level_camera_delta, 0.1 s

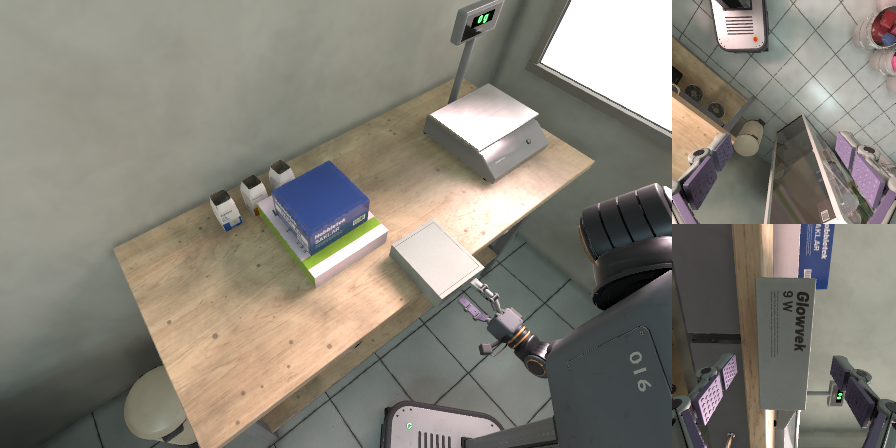R 349 892 405, -63 0 78, 0 -100 0, 99. L -42 488 -253, 0 100 0, -15 0 -99, 106. Camera 922, 0 82 57, 100 0 0

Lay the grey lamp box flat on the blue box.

R484502516500501500486 L500500500
